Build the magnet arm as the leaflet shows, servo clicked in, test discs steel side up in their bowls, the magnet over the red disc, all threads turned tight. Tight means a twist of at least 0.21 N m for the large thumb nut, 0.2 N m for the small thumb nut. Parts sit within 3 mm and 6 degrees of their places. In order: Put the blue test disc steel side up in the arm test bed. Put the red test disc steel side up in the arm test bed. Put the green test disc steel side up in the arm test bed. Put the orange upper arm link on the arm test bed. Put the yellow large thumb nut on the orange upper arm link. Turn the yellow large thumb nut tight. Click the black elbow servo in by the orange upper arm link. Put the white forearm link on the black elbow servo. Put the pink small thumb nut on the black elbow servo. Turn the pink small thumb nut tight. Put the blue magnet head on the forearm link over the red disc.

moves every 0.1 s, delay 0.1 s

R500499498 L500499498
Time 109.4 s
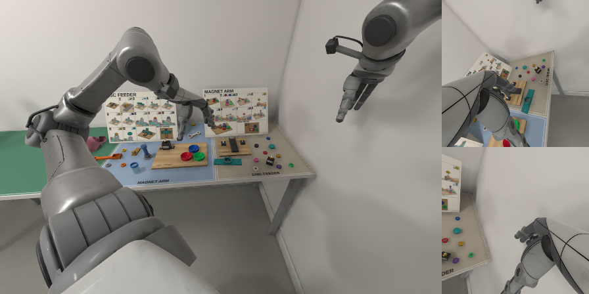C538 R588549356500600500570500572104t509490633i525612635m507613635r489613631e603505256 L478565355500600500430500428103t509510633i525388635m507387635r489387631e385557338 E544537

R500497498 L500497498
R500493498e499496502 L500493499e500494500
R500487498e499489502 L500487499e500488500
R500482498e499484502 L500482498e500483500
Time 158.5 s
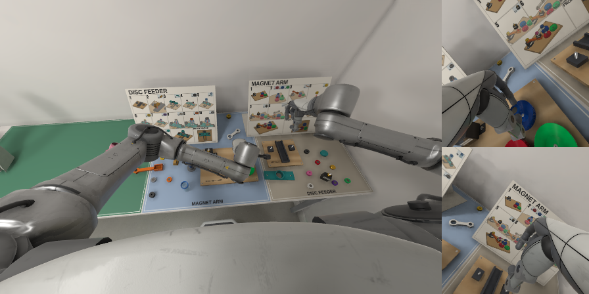C557 R569621357500600500491500600021t515525622i517577623m507547580r489543571e642577277 L522667343500600500508500400010t517468622i519432623m507451567r489453560e435602318 E495557

L500508498
L499505499
hold
L499502499
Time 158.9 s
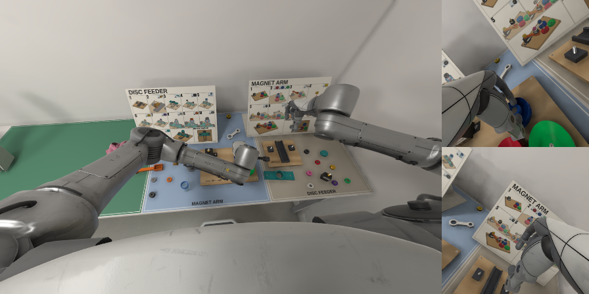C557 R569621357500600500491500600021t515525622i517577623m507547580r489543571e642577277 L522671343500600500508500400010t517468621i519432623m507451567r489453560e436604317 E495557

hold
hold
R506505497500499500500 Lt500497500i500504499
R515511493500496500500 L499501499t500499500i500501500
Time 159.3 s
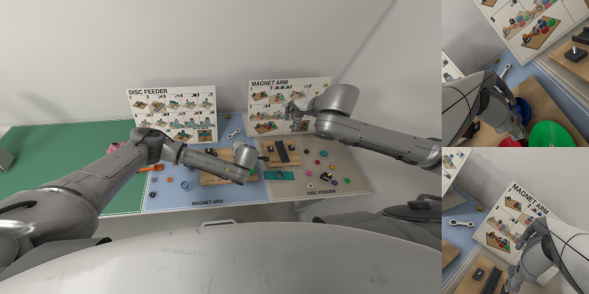C557 R569621357500600500491500600021t515525622i517577623m507547580r489543571e642577277 L522671343500600500508500400010t517468621i519432623m507451567r489453560e436604317 E495557

R525517490500494500500 L499496499t500501500i500499500
R532521488500492500500 L499490499
R536525485500490500500 L499482499t500501500e499491506
R540528484500490500500 L498477499t500501500i500499500e498488507
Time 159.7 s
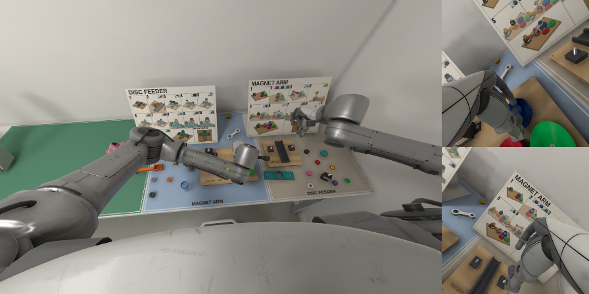C557 R579629353500600500482500598021t515525622i517577623m507547580r489543571e647571266 L522669343500600500508500400012t516470621i518430624m507451567r489453560e436603317 E495557

R542529484500490500500 L492471501500499500500t500503500i500496500e492487508
R542529484501489500500 L483468506t499504500e484484509
R542530484501489500500 L470474511i499496500m500501503r500501503e472484507
R541530484500490500500 L458483515500499500500t500501501m500501506r500502506e461485503
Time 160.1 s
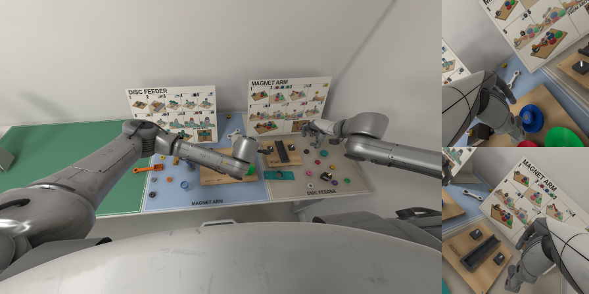C557 R598642347500600500466500594021t515525622i517577623m507547580r489543571e650559254 L518657344500600500509500400016t516472621i518427624m507451567r489453560e431597321 E495557

R540530484499490500500 L452491518m500501506r500503507e456487499
R538529485500490500500 L451496519m500500507r500502507e456488496
R531524488500491500500 L454499518m500500506r500501505e459488494
R524521490500493500500 L456499516500499500500t500501500m500501506e463488492
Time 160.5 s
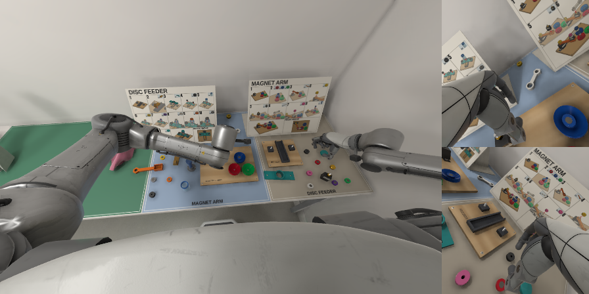C557 R616656341500600500451500587021t515525622i517577623m507547580r489543571e651551254 L499652352500600500510500400018t516473622i517425624m507452574r489457568e412591320 E495557

R516518494500495499500 L454499515e463488490
R507516496500497499500e495496525 L451500514500499500500r500500501e461488487
R501510496500498499500e496498518 L449500510e460488484
L448499503500499500500e459488480
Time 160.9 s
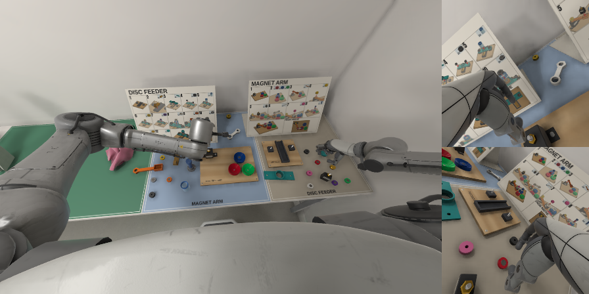C557 R624665338499600500444499583021t515525622i517577623m507547580r489543571e649546264 L479652359500600500511500401018t516474622i517425624m507453580r489457571e395586315 E495557

L448499494e460488477
Re499500504 L449499486500499500500e460488473
L451500480e461489470
Re499499506 L452500477500499500500e463488467
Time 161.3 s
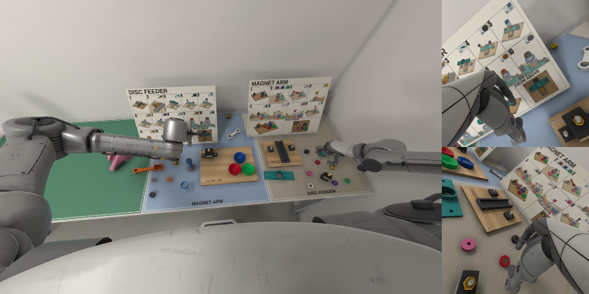C557 R624666338500600500443500582021t515525622i517577623m507547580r489543571e649546265 L456652358500600500512500401018t516474622i517425624m507453580r489457571e376581305 E495557

L453500475e465487465
R499499499500500500500e499498506 L454500474e466485463
L454500474500499500500e469483462
L453500474
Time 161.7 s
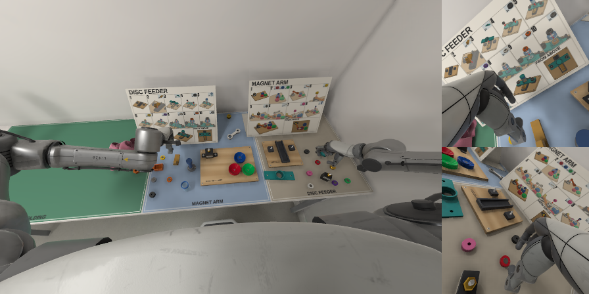C557 R624666338500600500443500582021t515525622i517577623m507547580r489543571e649546265 L436652348500600501513501401018t516474622i517425624m507453580r489457571e360575289 E495557

R499499499 L453500474
L453500474499499500500
L454503474e481476461
L456507475e485478463
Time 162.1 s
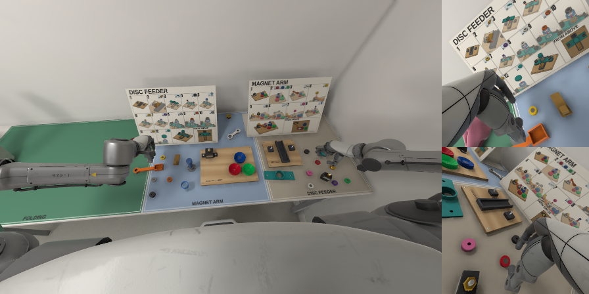C557 R624666338500600500443500582021t515525622i517577623m507547580r489543571e649546266 L415653337500600500514500401018t516474622i517425624m507453580r489457571e348566270 E495557

L465514481500499500500e491489473
L478521488
L489522494
L496518498
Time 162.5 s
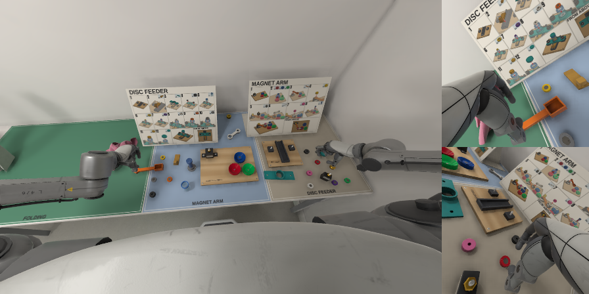C557 R624666338500600500443500582021t515525622i517577623m507547580r489543571e649546267 L401659329500600500515500401018t516474622i517425624m507453580r489457571e344561259 E495557

L499511499
hold
hold
hold
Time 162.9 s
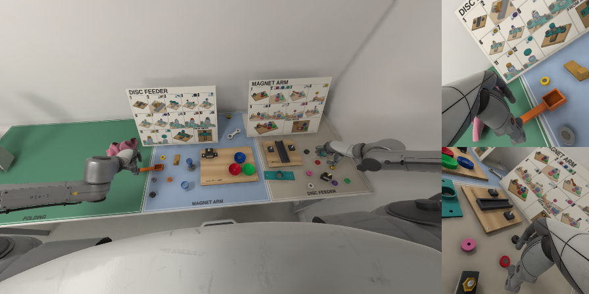C557 R624666338500600500443500582021t515525622i517577623m507547580r489543571e649546266 L400664328500600500515500401018t516474622i517425624m507453580r489457571e344565258 E495557

hold
hold
R498499499
hold
hold
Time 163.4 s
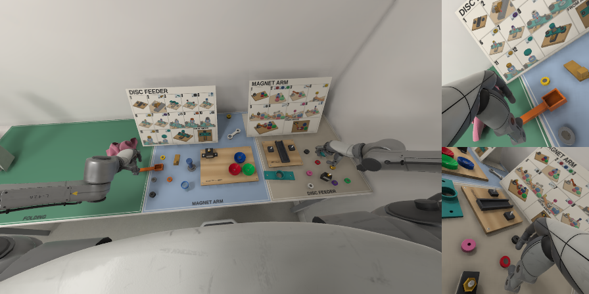C557 R624666338500600500443500582021t515525622i517577623m507547580r489543571e649546266 L400664328500600500515500401018t516474622i517425624m507453580r489457571e344565258 E495557

hold
Li500499500
Lt499504504i500493506m499500507
Lt497515511i502481512m498492528
Lt494528512i504470511m499465549
Lt494531506i507472505m499442546
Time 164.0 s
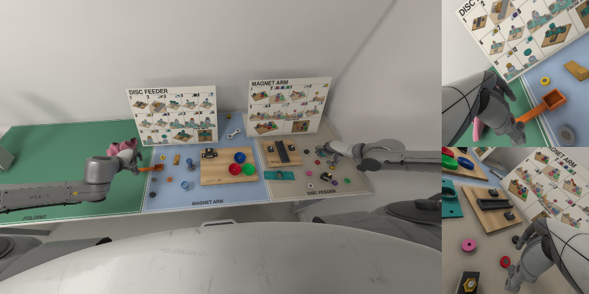C557 R624666338500600500443500582021t515525622i517577623m507547580r489543571e649546266 L400664328500600500515500401036t513483631i518411634m507451599r489457571e344565258 E495557

Li507484499m500445525
Li505494499m503469505
Lm502486499
hold
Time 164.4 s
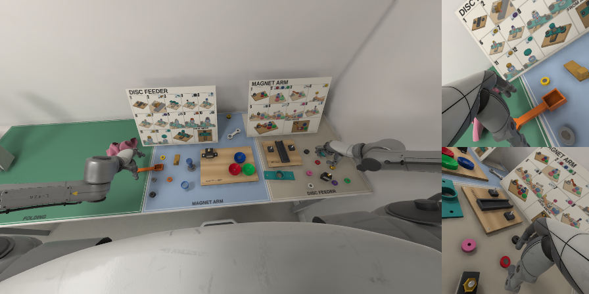C557 R624666338500600500443500582021t515525622i517577623m507547580r489543571e649546266 L400664328500600500515500401102t509509633i526389635m506392635r489457571e344565258 E495557

R499501499 Lt501496500i500501500m500504500
R499507500 Lt501492500i500505500m500510500
R499513500 Lt502490500i500508500m500513500
R499515500 L500500499t502490500i500510500m500512500
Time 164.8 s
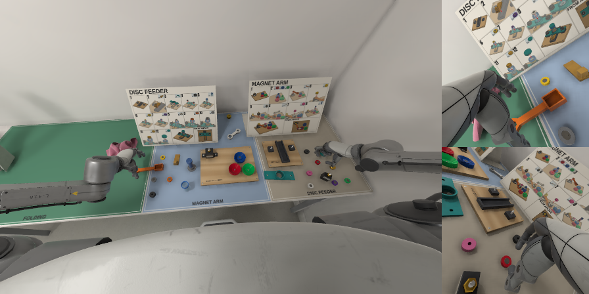C557 R624668338500600500443500582021t515525622i517577623m507547580r489543571e649547266 L400664329500600500515500401093t510504633i526392635m507396635r489457571e344565258 E495557

R500515499 Lt502490500i500510500m500511500
R499512499 Lt502489500i500510500m500511500
R500510499 Lt502489500i500511500m500511500
R500507499 Lt502489500i500511500m500511500
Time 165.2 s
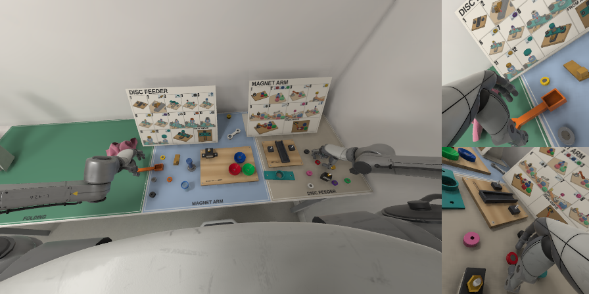C557 R624675338500600500443500582021t515525622i517577623m507547580r489543571e649554266 L400664328500600500515500401066t512491633i526405635m507410635r489457571e344565258 E495557

R500505500 Lt502489501i500511500m500505500
Lt501491501i500511500m500504500
Lt500498500i500505500m500503500
Lt500498500i500504500
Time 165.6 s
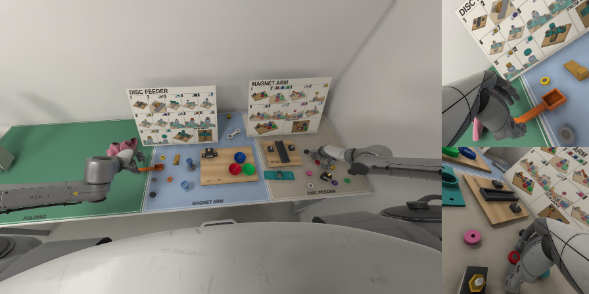C557 R624676339500600500443500582021t515525622i517576623m507547580r489543571e649557266 L400664329500600500515500401043t514478634i526419635m507419635r489457571e345565259 E495557

Ri500502501 Lt500497499m500502500r500500499
Rt500502500i500499501 Lt500499500r500499500
Rt501505500i500496501 Lt500499500i500501500m500501500r500499500
Lt500502500m500499500r500500501
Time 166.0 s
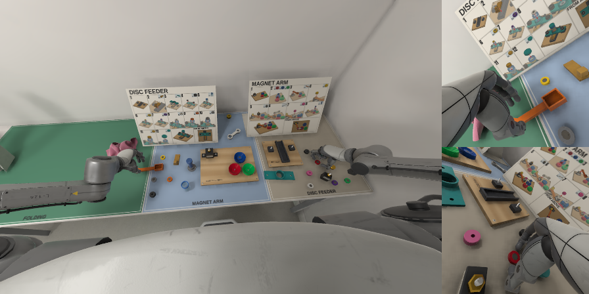C557 R624676339500600500443500582020t516525622i518575623m507547580r489543571e649557266 L400664329500600500515500401039t514477634i526421635m507421635r489456571e345565259 E495557

Rt501505500i501496500 Lt500500501m500500501
Rt501504500i501495500
Rt501504500 Lt500499500
Rt501504500
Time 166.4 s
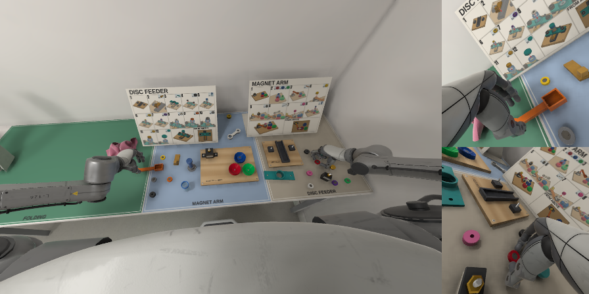C557 R624676339500600501443499582012t517531622i518571623m507547580r489543571e649557266 L400664328500600500515500401039t514477635i526422635m507421636r489457572e344565258 E495557

Rt500501500i500499500 Lm500500499
Rt500504499i500496499m500500497r500500498
Rt500505498i500495498r500500497
Rt500506498i500494498m500500496r500500497
Rt500505499m500500497r500500497
Rt500505499i501495499m500500497r500500497
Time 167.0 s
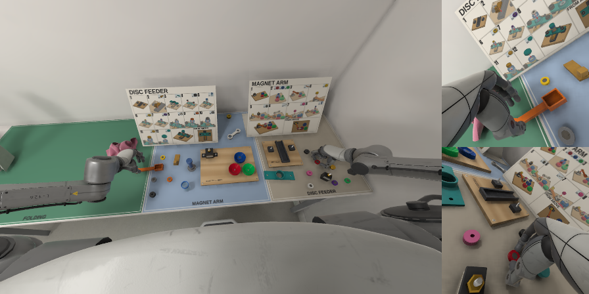C557 R624676339500600500443500582010t517533622i518570622m507547577r489544568e649557266 L400664328500600500515500401039t514477634i526422635m507421635r489457572e344565258 E495557

Rt500505499m500500497r500500497
Rt500505499m500500497r500501497
R500499498
R500495498t500505499m500500497r500501497
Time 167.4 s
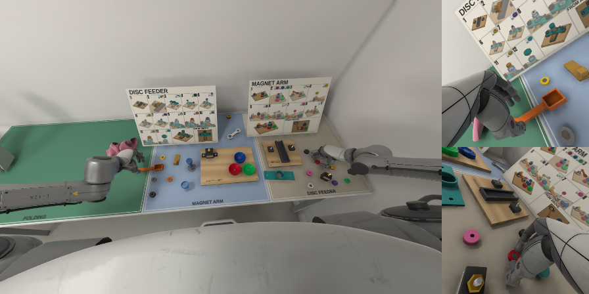C557 R624676339500600500443500582009t517533622i518570623m507547573r489544564e649557266 L400664328500600500515500401039t514477634i526422635m507421635r489457572e344565258 E495557

R500490498
R499486499t500505499m500500497r500501497
R498483499
R495478499t500505498m500501498r500501499
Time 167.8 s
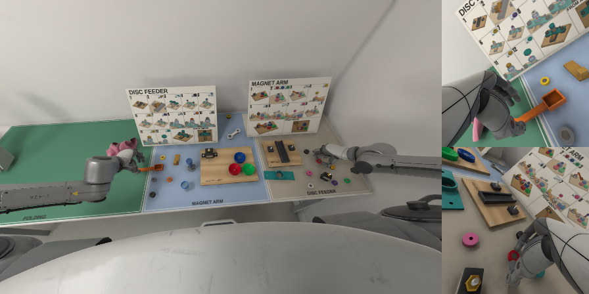C557 R624672339500600500443500582010t517533622i518570623m507547570r489545561e649554265 L400664328500600500515500401039t514477634i526422635m507421635r489457572e344565258 E495557

R490476500
R479478502499499500500
R469482503
R459488505
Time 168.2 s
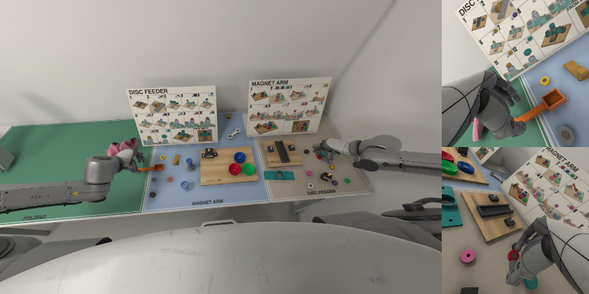C557 R618662340500600499443501582010t517533622i518570623m507548568r489546561e650550261 L400664328500600500515500401039t514477634i526422635m507421635r489457572e344565258 E495557

R452494507t500505499r500501500
R448497508
R447498509
R447499507501500500500
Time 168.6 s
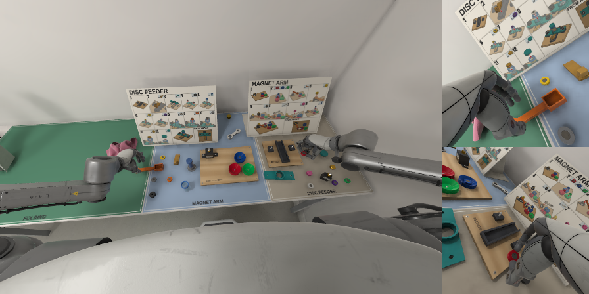C557 R597660343500600499443501582010t517533622i518570623m507548568r489547561e650563258 L400664329500600500515500401039t514477634i526422635m507421635r489457572e344565258 E495557

R446499506
R446499502
R447500497t500505499
R447500492t500505499
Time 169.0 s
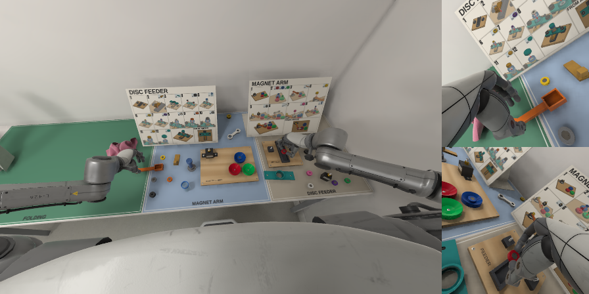C557 R573660345501600500443501582010t517533622i518570623m507548568r489547561e645582262 L400664328500600500515500401039t514477634i526422635m507421635r489457572e344565258 E495557

R447499488t500505499
R448499484t500505498
R449500481t500505498
R450499481t500505499
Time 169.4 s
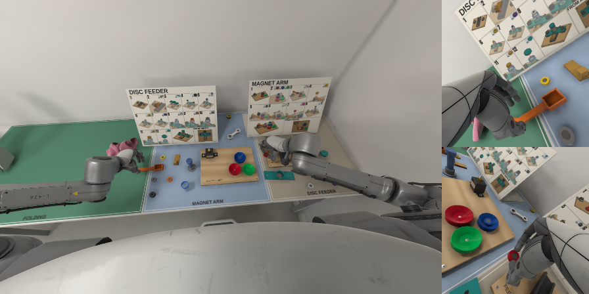C557 R550660340501600500443501582010t517533622i518570623m507548568r489547561e636600266 L400664328500600500515500401039t514477634i526422635m507421635r489457572e345565258 E495557

R450499481t500504499
R450500481t500504499
R452501482t500505499
R458502484t500505499
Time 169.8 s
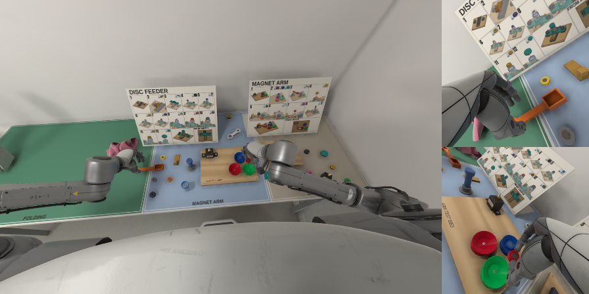C557 R528660332501600500443500582010t517533622i518570623m507548568r489547561e622617270 L400664328500600500515500401039t514477634i526422635m507421635r489457572e345565258 E495557

R466503486t500505499i501494498
R478506491t500505498
R489509495t500505498e491507501
R497507497t500505498
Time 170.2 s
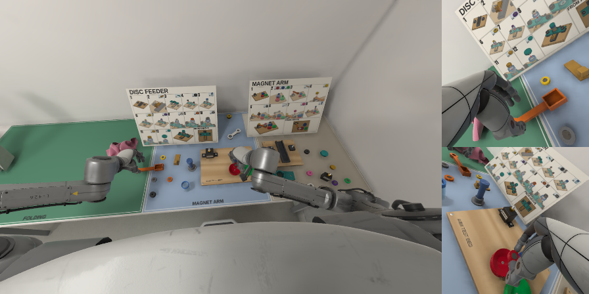C557 R515663328501600500443501582010t517533622i518569623m507548568r489547561e610628272 L400664328500600500515500401039t514477634i526422635m507421635r489457572e345565258 E495557

Rt500505499
R501500499t500505499
Rt500505499
Rt500506498
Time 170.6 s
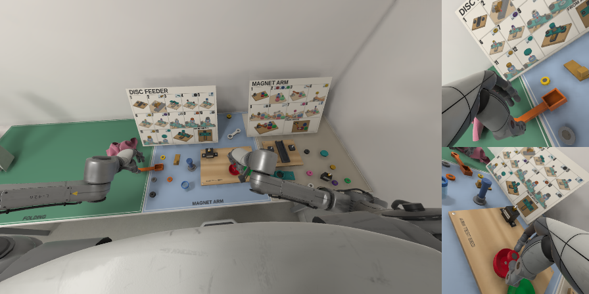C557 R515664327501600500443501582010t517533622i518569623m507548568r489547561e609628272 L400664328500600500515500401039t514477634i526422635m507421635r489457572e345565258 E495557

Rt500506498
Rt500506499
R502500500t500505499
Rt500505499
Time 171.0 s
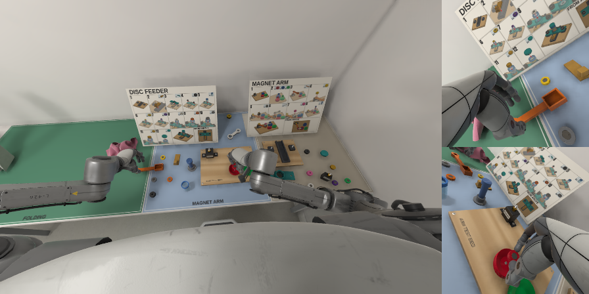C557 R515664327501600500443500582010t517533622i518569623m507548568r489547561e609628272 L400664328500600500515500401039t514477634i526422635m507421635r489457572e345565258 E495557

R502499499t500506498
Rt500506498
Rt500506498
R501502500t500505499
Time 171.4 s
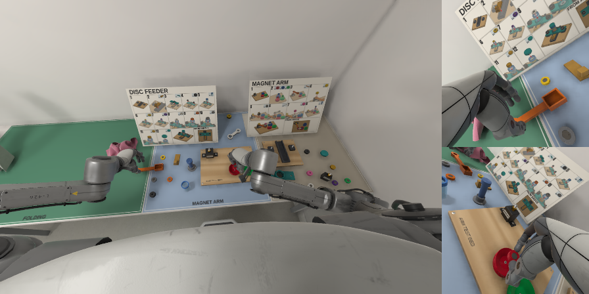C557 R515664327501600500443500582010t517533622i518569623m507548568r489547561e609628271 L400664328500600500515500401039t514477634i526422635m507421635r489457572e345565258 E495557

R501508500t500505499
R502512500t500505499
R502512500500501501500t500506498
R501511499t500506498
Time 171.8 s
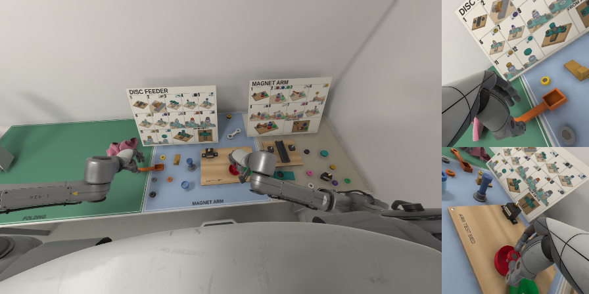C557 R515668328500600500443501582010t517533622i518569623m507548568r489547561e609628270 L400664328500600500515500401039t514477634i526422635m507421635r489457572e345565258 E495557

R501508499501500501500t500506498
R501505499t500505499
Rt499505499
Rt499505499
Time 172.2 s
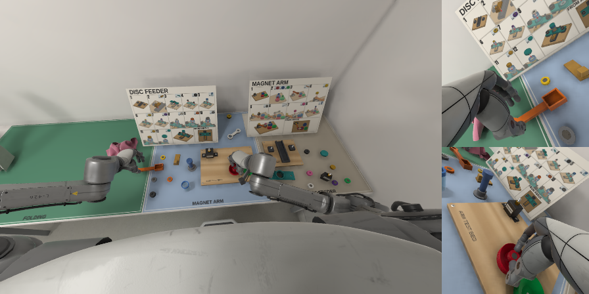C557 R515671328500600500443500582010t517533622i518569623m507548568r489547561e609629268 L400664329500600500515500401039t514477634i526422635m507421635r489457572e345565259 E495557

Rt499505499
Rt499505499
Rt499503500i500497499
Rt500501500i500499500
Rt500499500i500501500
hold
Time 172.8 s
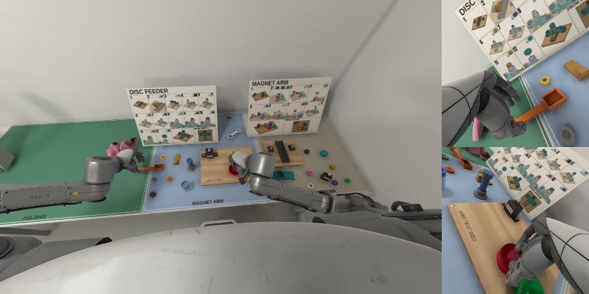C557 R515671328500600500443500582010t517533622i518570623m507548568r489547561e609629269 L400664329500600500515500401039t514477634i526422635m507421635r489457572e345565259 E495557

Rt500498500i500502500
hold
Rt499494500i499506500
Rt499491501i499508501m500499505r500498505
Rt498489501i498509501m500498508r500499506
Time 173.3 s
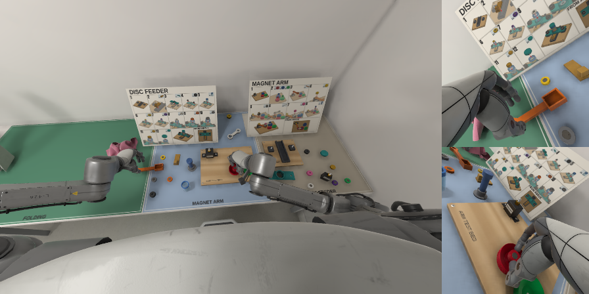C557 R515671328499600500443500582012t517532620i518571622m507548568r489547561e609629268 L400664329500600500515500401039t514477634i526422635m507421635r489457572e345565259 E495557

Rt498489502i498510502m500498508r500499506
Rt498489502i498510502m500500506r500499505
Rt498490503i498511503m500501504r500498504
R502500500t498490503i498511503r500498504
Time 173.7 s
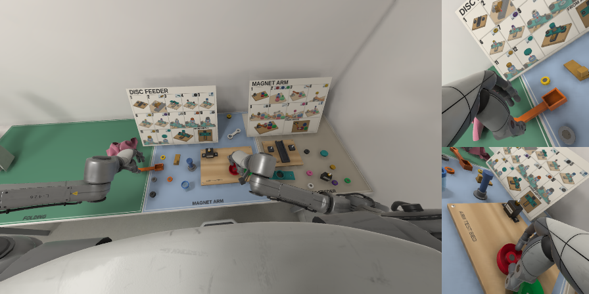C557 R515670328499600500443499582016t516527621i518573622m507546578r489545568e609629268 L400664329500600500515500401039t514477634i526422635m507421635r489457572e345565259 E495557

R502495500t498489503i498512503m500500502r500499502
R502489499
R503481500t499497500i499504501
R510476504500501500500t501504499i501496499
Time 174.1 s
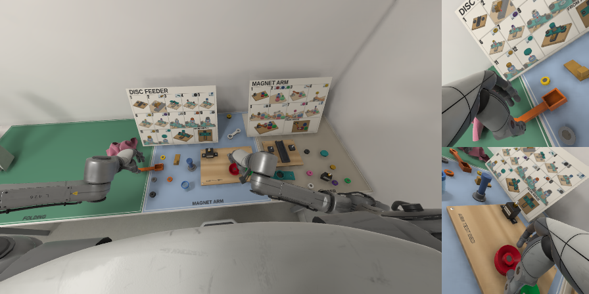C557 R515667328499600500443499582032t514517624i516585625m507547580r489543571e609629269 L400664328500600500515500401039t514477634i526422635m507421635r489457572e345565258 E495557

R523477509500503500500t501505499i501495499
R536483515500504500500t501504499i501495499e527476504
R545491519500505500500i500496500
R550496522500505500500i500497500
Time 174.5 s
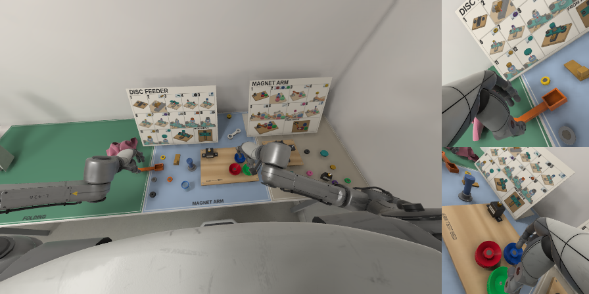C557 R527658333499600500447499585025t515522622i517579624m507547580r489543571e617622271 L400664328500600500515500401039t514477634i526422635m507421635r489457572e345565258 E495557

R551499522500505500500t500501500
R551500522500505500500t500502500
R551501522500505500500i501497499m500500499
R551501522500505500500i500499500m499500500
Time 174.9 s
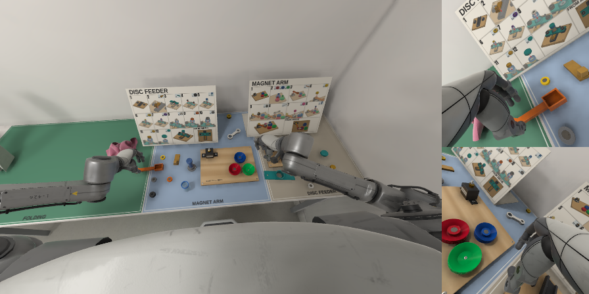C557 R549658343499600500454500589022t515523622i517577624m507547580r489543571e630609267 L400664328500600500515500401039t514477634i526422635m507421635r489457572e345565258 E495557

R551500522501505500500t500501500
R551500522501505499500
R550501522500505499500i500501500
R550501522500505500500e512474502
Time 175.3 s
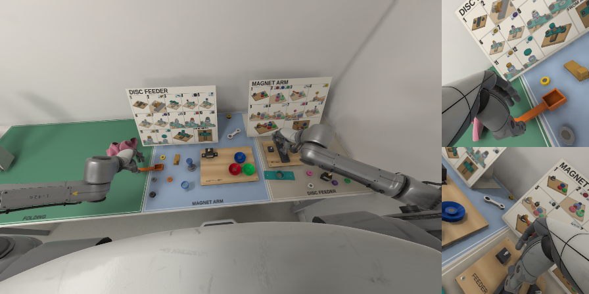C557 R571659353500600500460500592021t515524622i517576624m506547580r489543571e639597264 L400664328500600500515500401039t514477634i526422635m507421635r489457572e344565258 E495557

R551500521501505500500m501500500
R552500516501505500500
R553500507500505499500
R552500494500505499500
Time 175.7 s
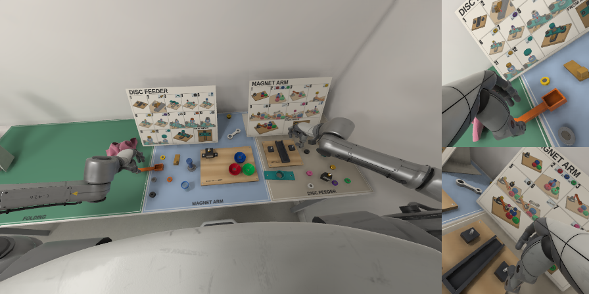C557 R594659361499600500467500595021t515525622i517577624m507547580r489543571e644586263 L400664328500600500515500401039t514477634i526422635m507421635r489457572e344565258 E495557

R549501480501505500500
R545501469501506500500
R541500462500505499500
R538501459500505499500
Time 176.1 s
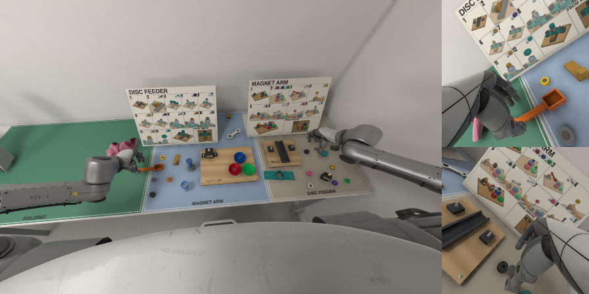C557 R615660352499600500475499597021t515525622i517577624m507547580r489543571e649574254 L400664328500600500515500401039t514477634i526422635m507421635r489457572e344565258 E495557

R537502459500505500500
R537502459499505500500
R538502459499505500500
R537502459500505500500
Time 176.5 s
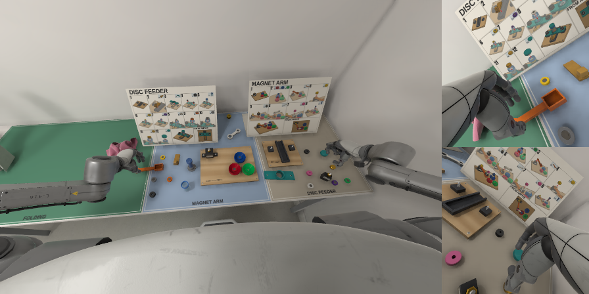C557 R632660335499600500482500598021t515525622i517577624m507547580r489543571e651563239 L400664329500600500515500401039t514477634i526422635m507421635r489457572e344565259 E495557

R537502459500505499500
R535503461500505499500
R529506467500504500500
R521509476499503500500
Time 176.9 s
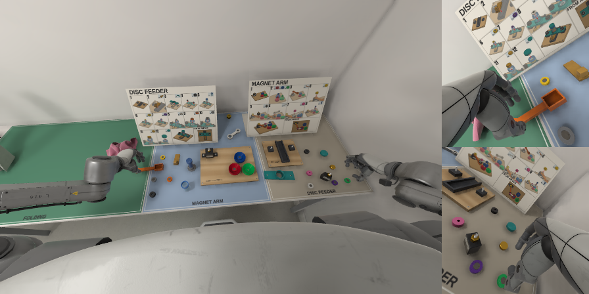C557 R648661318500600501489499599021t515525622i517577624m507547580r489543571e651556227 L400664329500600500515500401039t514477634i526422635m507421635r489457572e344565259 E495557

R511512487499502500500
R504511494
R501505498500501499500
R499501498
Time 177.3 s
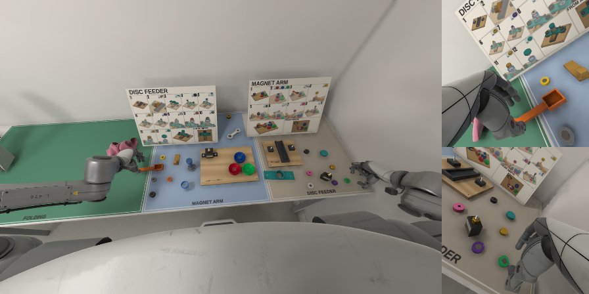C557 R652666313499600500492500600021t515525622i517577624m507547580r489543571e650558223 L400664329500600500515500401039t514477634i526422635m507421635r489457572e344565259 E495557

hold
hold
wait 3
R499498499
hold
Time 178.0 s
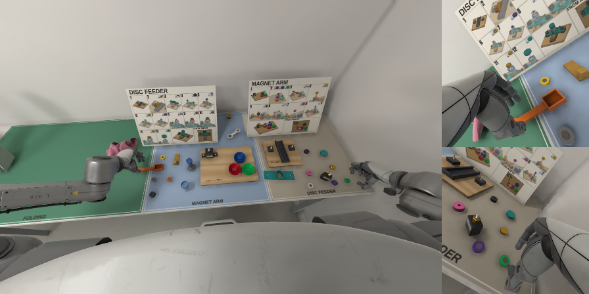C557 R652666313500600500492500600021t515525622i517577624m507547580r489543571e650559222 L400664329500600500515500401039t514477634i526422635m507421635r489457572e344565259 E495557

hold
hold
R498506500
R497513501
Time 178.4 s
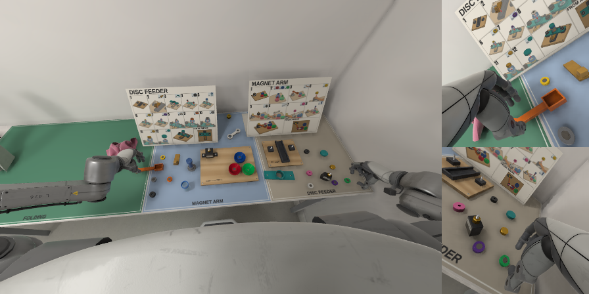C557 R652666313500600500492500600021t515525622i517577624m507547580r489543571e650559222 L400664329500600500515500401039t514477634i526422635m507421635r489457572e344565259 E495557

R498515501
R498514501
R499512500
R499510499
